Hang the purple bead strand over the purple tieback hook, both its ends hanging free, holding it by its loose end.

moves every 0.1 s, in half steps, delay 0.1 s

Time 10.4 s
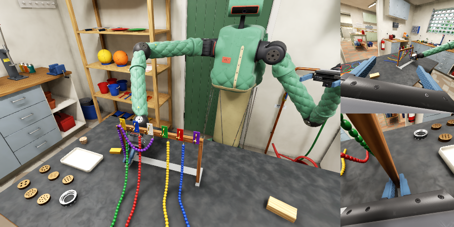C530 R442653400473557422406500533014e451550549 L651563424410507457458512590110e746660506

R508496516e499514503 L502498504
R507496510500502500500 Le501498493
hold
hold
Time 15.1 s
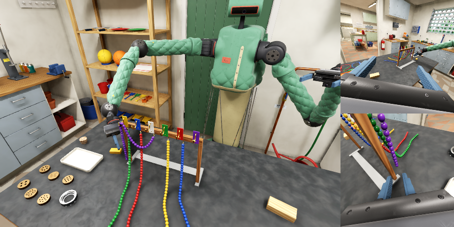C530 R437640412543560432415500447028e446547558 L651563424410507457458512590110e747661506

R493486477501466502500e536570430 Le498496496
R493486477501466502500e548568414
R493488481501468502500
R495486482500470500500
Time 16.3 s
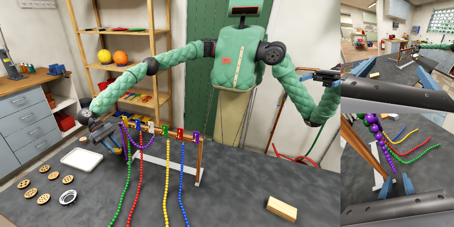C530 R433636403567561458447500415028e465569528 L651563424410507457458512590110e747661506

R521508501
R526516498
R528518497
R525516496
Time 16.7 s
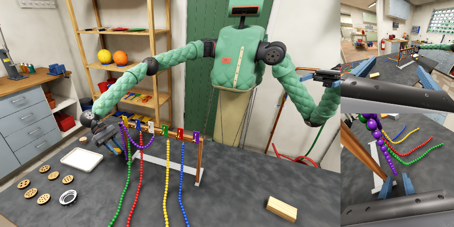C530 R437639401567561458447500415028e465569529 L651563424410507457458512590110e747661506

R521512496
R519510497
R517508498
R511506499
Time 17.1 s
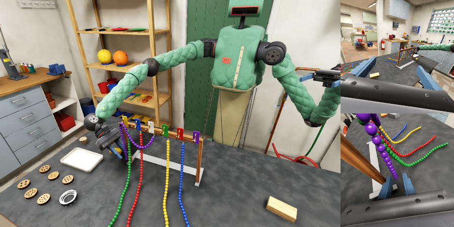C530 R441642399567561458447500415028e466571528 L651563424410507457458512590110e747661505

R506504499
R505502497
R512504496
R516508496
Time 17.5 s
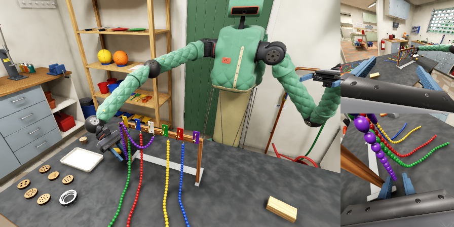C530 R443644397567561458447500415028e468573526 L651563424410507457458512590110e747661506

R517508498
R513506500
hold
hold
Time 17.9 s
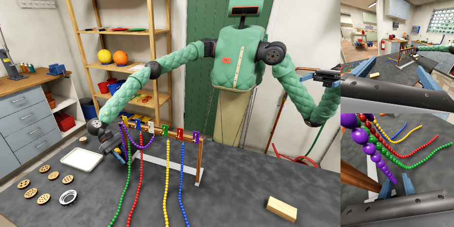C530 R445646396567561458447500415028e469574524 L651563424410507457458512590110e747661506

hold
hold
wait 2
R506494508
hold
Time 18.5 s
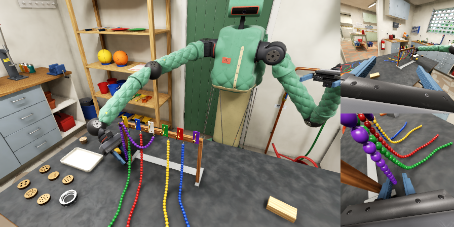C530 R445646396567561458447500415028e469574524 L651563424410507457458512590110e747661506

R502494508
hold
hold
R503496505500500500472
hold
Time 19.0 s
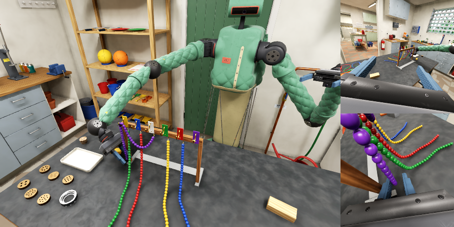C530 R446646396567561458447500415028e469574525 L651563424410507457458512590110e747661506

hold
hold
R501492506
R496476509
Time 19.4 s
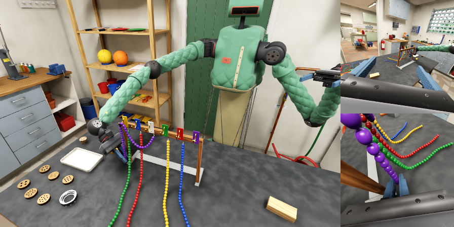C530 R446646396567561458447500415010e469574525 L651563424410507457458512590110e747661505

R489458510500504500500
R483438511500506500500
R480422510498506501500e497466499
R478408509498508501500e495454503
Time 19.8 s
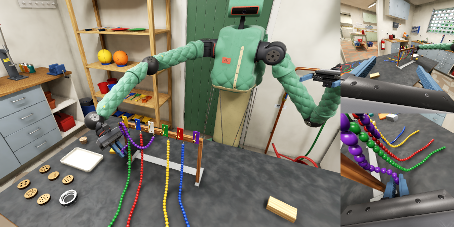C530 R443637397566561456445500417010e465568528 L651563424410507457458512590110e747661506

R481400507500512500500
R484398508500514500500
R488394506499516498500
R493394504499516498500
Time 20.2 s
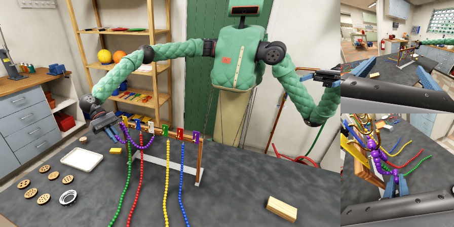C530 R439615398561561450437500422010e459552536 L651563424410507457458512590110e747660506

R497396504499518498500e493446517
R499394503499518498500e498442519
R497394504499518498500e503442514
R502394504497518499500e502444517
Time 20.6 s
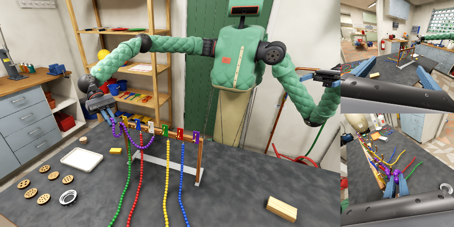C530 R438593397555560442427500431010e454537545 L651563424410507457458512590110e747660506

R501396506497520499500e503444519
R503394505499522498500e502452521
R509394500499522498500e504460516
R513398491497522499500e513454504
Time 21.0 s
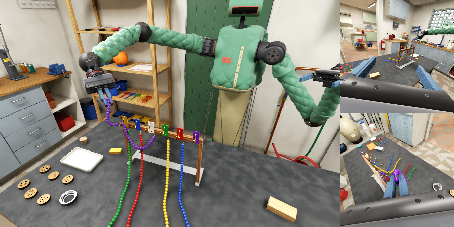C530 R439570397546559434417500444010e453521553 L651563424410507457458512590110e747660506

R521400480498524501500
R532410466500526500500e532454475
R537414454500526500500e537462463
R542428447500526500500e546464449
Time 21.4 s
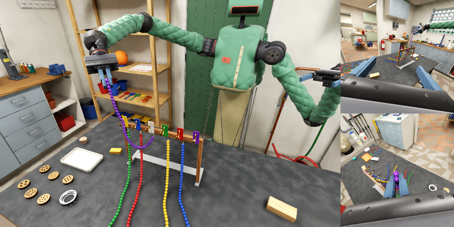C530 R444550391533559426408500460010e457508556 L651563424410507457458512590110e747660506

R547436442500528500500e552466444
R557452441500530500500e556466442
R568468445501532502500e558468443
R578488446501534502500e565468439
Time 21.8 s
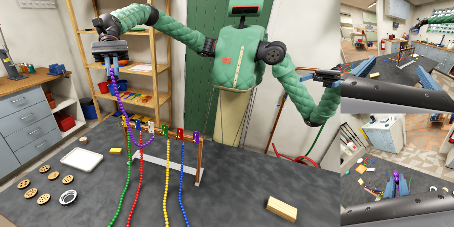C530 R455539378517559421402501480010e467498548 L651563424410507457458512590110e747660506

R580502450501534502500e572470436
R584508454500532500500e581468431
R580510459500532500500e588472430
R583510460502530499500e592480425
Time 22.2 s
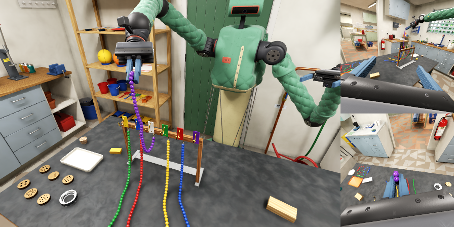C530 R473540366497560420400500504010e482487538 L651563424410507457458512590110e747660506

R584506459500528500500e592490425
R588508461500526500500e586504426
R587510464500526500500e577516431
R587508473500526500500e567522438
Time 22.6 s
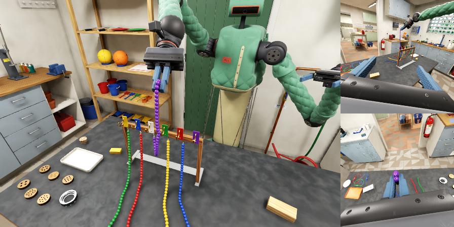C530 R492542356481560423403500524010e501481526 L651563424410507457458512590110e747660506

R591508484500526500500e557526446
R593506497500526500500e545530452
R587504507498524501500e530532458
R571502520497520499500e512530471
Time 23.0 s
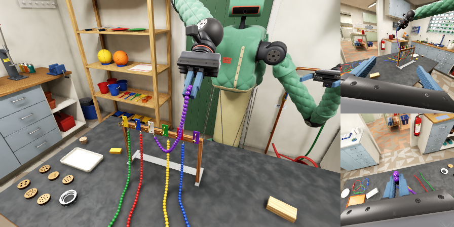C530 R513545353464560428410499544010e514482516 L651563424410507457458512590110e747660505

R564504532499518498500e499528480
R545500544500512500500e481526490
R533498551500508500500e480514501
R521496550500506500500
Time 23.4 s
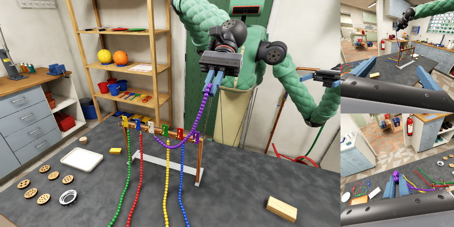C530 R524546360458560432415500552010e512483517 L651563424410507457458512590110e747660505

R520494544502504499500
R514496527
hold
hold
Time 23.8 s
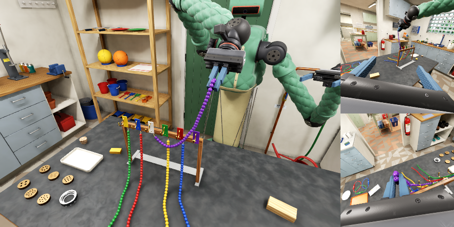C530 R528545367457560433416500554010e511480520 L651563424410507457458512590110e747660505

hold
R498496505
hold
hold
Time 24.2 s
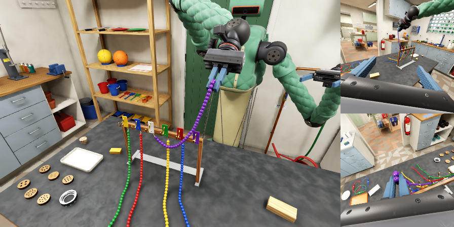C530 R527546366457560433416500554010e510480520 L651563424410507457458512590110e747660505

R498496505
hold
hold
hold
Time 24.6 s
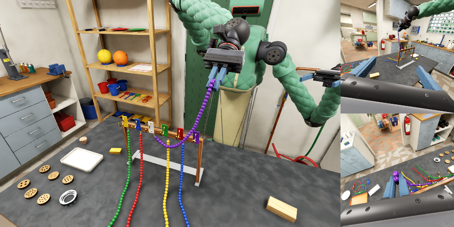C530 R527545367457560433416500554010e510480521 L651563424410507457458512590110e747660505

hold
R514508502498504501500
R531524500498506501500
R547540496500508500500
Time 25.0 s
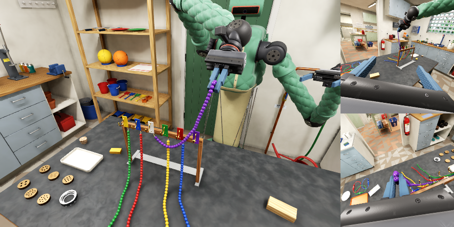C530 R529547366456560433417500556010e511480520 L651563424410507457458512590110e747660505

R554550492500510500500
R558564486498514501500
R557574484498516501500e546574429
R553582481498514501500e537592427
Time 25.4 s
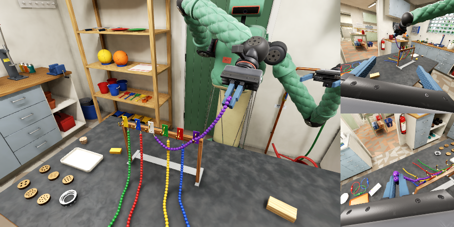C530 R541560363450560437422500563010e521485511 L651563424410507457458512590110e747660505

R543588478498514501500e528610427
R533588481498514501500e530610433
R525592483498516501500e529618438
R521596485498516501500e531620443
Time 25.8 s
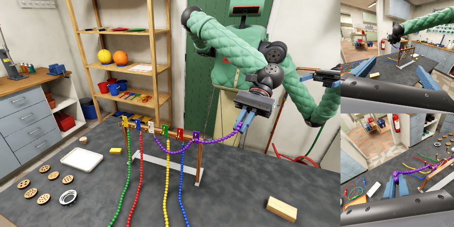C530 R550580358443559443430500571010e526503499 L651563424410507457458512590110e747660505

R511598487498514501500e527626448 L500496504
R498598492499516503500e528620458
R482600496498518501500e531612464
R471596501498518501500e519614472
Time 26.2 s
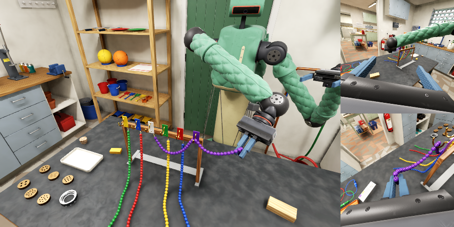C530 R552602354436559451439500579010e529526489 L651563424410507457458512590110e747660505

R459592508498518501500e511612478
R450592512500518500500e516598483
R447584516498516501500
R447574519498514501500
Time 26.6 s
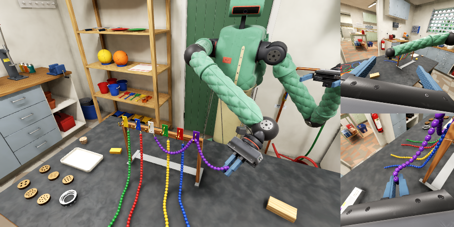C530 R542623355429558460451500587010e530545486 L651563424410507457458512590110e747660505

R446564521501512502500e493584499 Le496500497
R447556523501510502500e487580505
R450550521498508501500
R461536516498506501500
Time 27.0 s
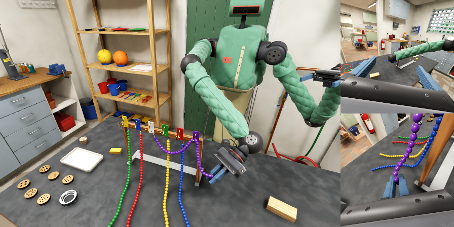C530 R531638359426557466458500591010e525557487 L651563424410507457458512590110e747660506

R471528513500504500500
R487514509 L502496504
hold
hold
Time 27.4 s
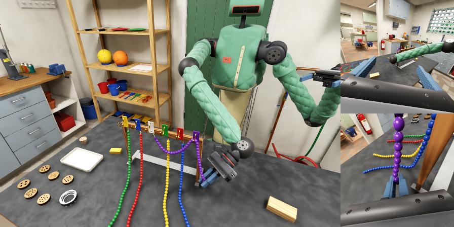C530 R526644361425557467460500592010e522562488 L651563424410507457458512590110e747660506

R499494503
hold
hold
hold
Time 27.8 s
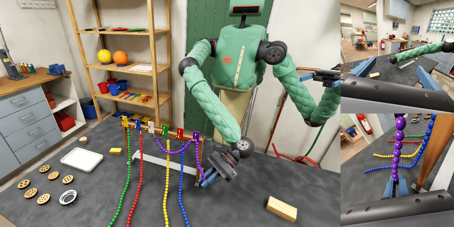C530 R526643361425557467460500592010e522562488 L651563424410507457458512590110e747660506

R500498500
hold
hold
hold
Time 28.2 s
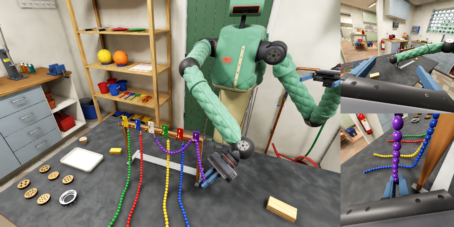C530 R526644360425557467460500592010e523562488 L651563424410507457458512590110e747660506

hold
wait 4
R499496503500502500518
hold
hold
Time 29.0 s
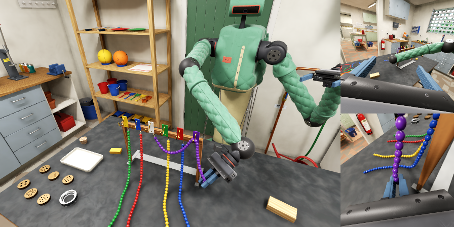C530 R526643360425557468461500592010e523562488 L651563424410507457458512590110e747660506

hold
hold
hold
R505498506
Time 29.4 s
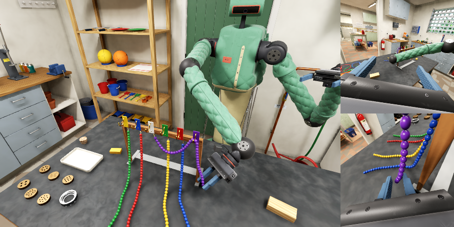C530 R526643360425557468461500592028e523562488 L651563424410507457458512590110e747660506

R520504512
R540508520
R554510526
R563506530
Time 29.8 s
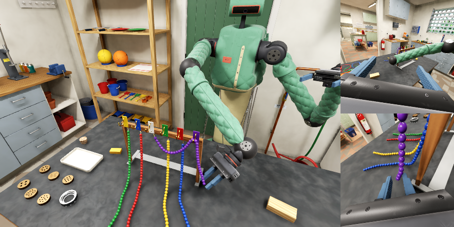C530 R530645362425557468461500592028e524563487 L651563424410507457458512590110e747660506

R567498533
R567490533
R557486527
R540490520
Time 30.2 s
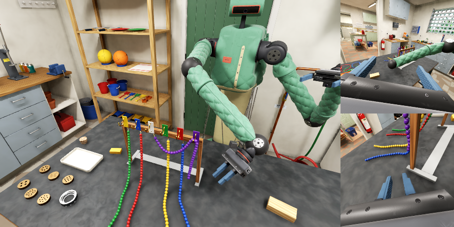C530 R545645369425557468461500592028e527561486 L651563424410507457458512590110e747660506

R520494512
hold
hold
hold
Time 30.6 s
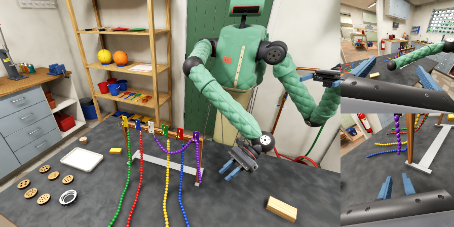C530 R550644371424557468461500592028e528560486 L651563424410507457458512590110e747660506

hold
hold
hold
hold
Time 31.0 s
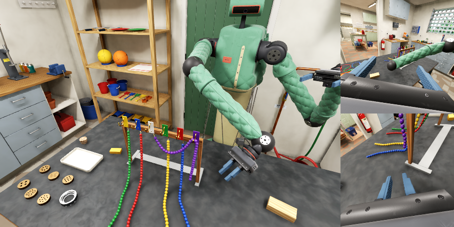C530 R550644371425557468461500592028e528560486 L651563424410507457458512590110e747660506

hold
hold
hold
hold
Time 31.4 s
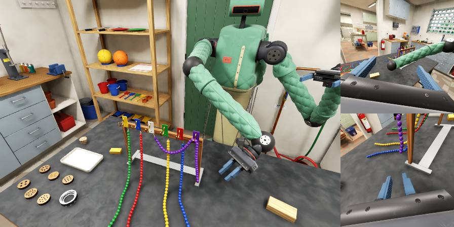C530 R550644371425557468461500592028e528560486 L651563424410507457458512590110e747660506

hold
hold
hold
hold
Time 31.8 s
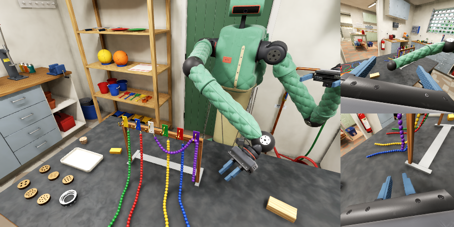C530 R550644371425557468461500592028e528560486 L651563424410507457458512590110e747660506

hold
hold
hold
hold
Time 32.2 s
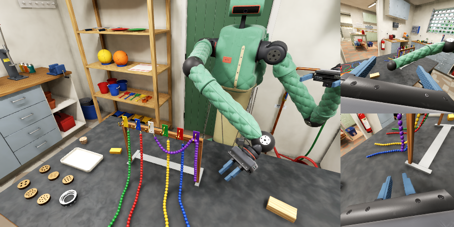C530 R550644371425557468461500592028e528560486 L651563424410507457458512590110e747660506

hold
hold
hold
hold
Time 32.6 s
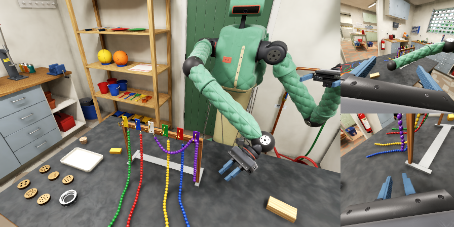C530 R550644371425557468461500592028e528560486 L651563424410507457458512590110e747660506

R487494518500494500512
R475490533500490500500
R461486547500486500500e441472521 Le501500497
R453484558500482500500e426466531
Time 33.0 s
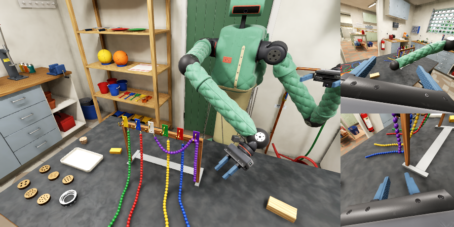C530 R546644375426557464456500590040e522558488 L651563424410507457458512590110e747660506

R442484566500480500500e416464539
R437484569500478500500e410462549
R430484565499478498500e414464551
R422490563500478500500
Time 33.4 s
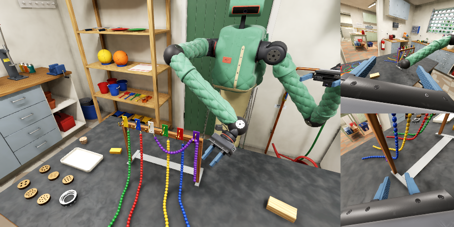C530 R534641389433557453442500582040e502547497 L651563424410507457458512590110e747660506

R416488555500478500500
R413490549502480499500e422480563
R412492543502480499500e428480564
R412492539500480500500e432488564
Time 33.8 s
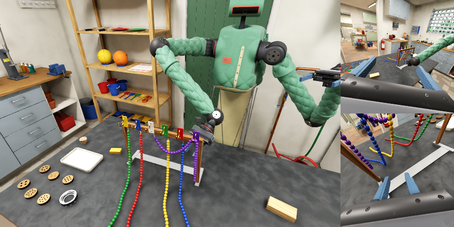C530 R515639400442557443430500571040e482539512 L651563424410507457458512590110e747660505

R409494538500480500500e434490568
R406496540500480500500e436492572
R407494537500480500500
R409496538500480500500e428530587
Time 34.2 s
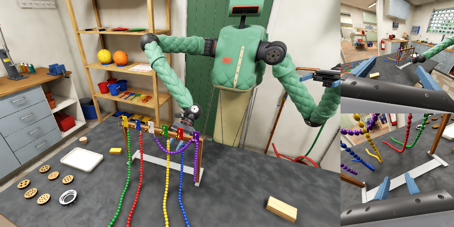C530 R496638408451557434420500560040e467535529 L651563424410507457458512590110e747660506

R411496537499480498500e423554599
R413496536499482498500e432554596
R417494532500482500500e448548583
R419498526500484500500e455544579
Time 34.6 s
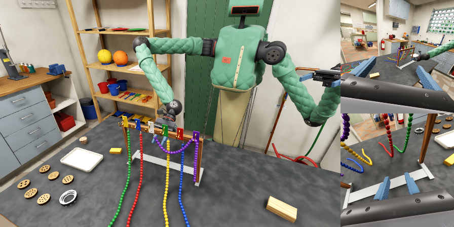C530 R477638415461558428412500548040e451542550 L651563424410507457458512590110e747660506

R422506518498486501500e469540559
R421512509498488501500e479546542
R429518498500492500500e489544522
R432522490499496498500e497530504
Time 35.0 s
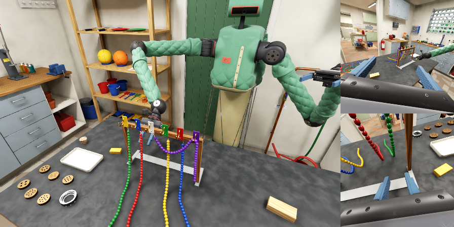C530 R460640418468557425408500539040e443550565 L651563424410507457458512590110e747660506

R443522482e503526489
R451526480500498500500e504548487 Le499498494
R465520475
R476524474
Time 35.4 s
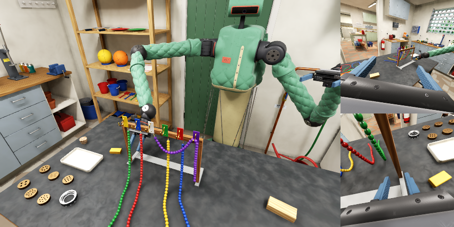C530 R448646413470558424407500537040e442557567 L651563424410507457458512590110e747660506

R484522470
R492520471
R493516477
R494514480e517516467
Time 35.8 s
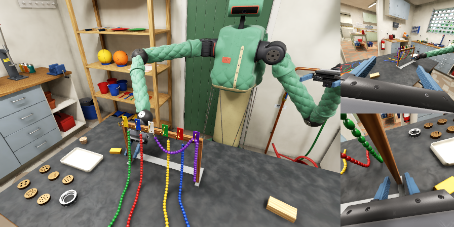C530 R445651406470558424407500537040e444562561 L651563424410507457458512590110e747660506

R494506489e513510473
Re509506482
hold
hold
hold
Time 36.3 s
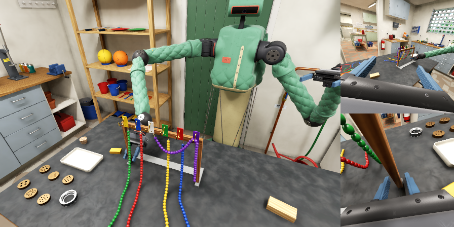C530 R444653404470558424407500537040e446563558 L651563424410507457458512590110e747660506

hold
R501498502
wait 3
R499498503498500501460
hold
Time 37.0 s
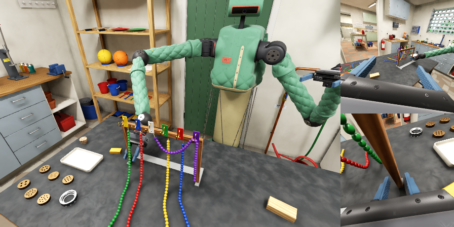C530 R444653404470558424407500537040e446563558 L651563424410507457458512590110e747660506

R500498504500500500500
hold
hold
hold
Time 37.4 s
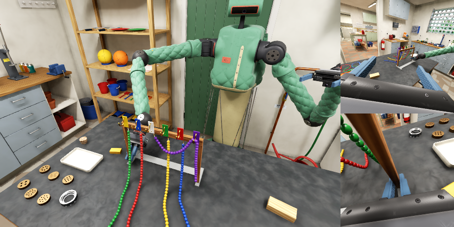C530 R443653404469557424407500537014e446564558 L651563424410507457458512590110e747660506

hold
R504498500
R502498495500498500500
R499496485500494500500
